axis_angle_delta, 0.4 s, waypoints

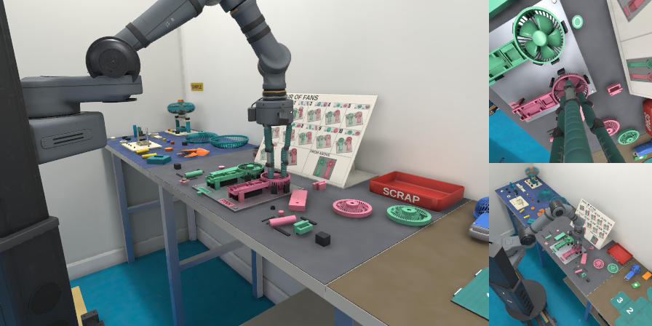R 405 -416 58, 0 -1 -100, 97 -25 0, 30. Base. Camera -408 -688 319, 88 40 -26, 40 -91 -3

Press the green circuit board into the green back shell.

position: 0.7 0.6 1.9; rotation: 0.02 0.01 -1.00 1.6
